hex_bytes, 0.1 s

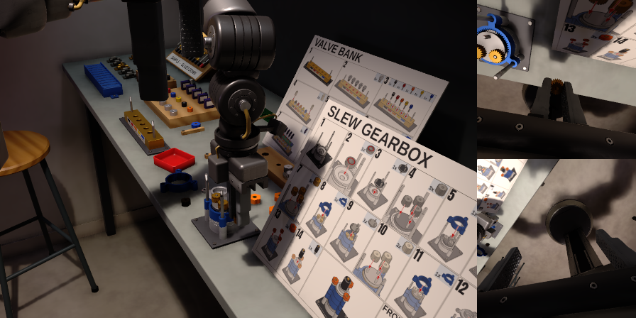R -56 123 424, 0 100 0, -16 0 -99, 110. L -6 464 703, 0 100 0, 46 0 -89, 17. Camera 567, -1 46 89, 100 1 0

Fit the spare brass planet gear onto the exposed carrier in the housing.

80080080080080080000084F72178F800800800E16
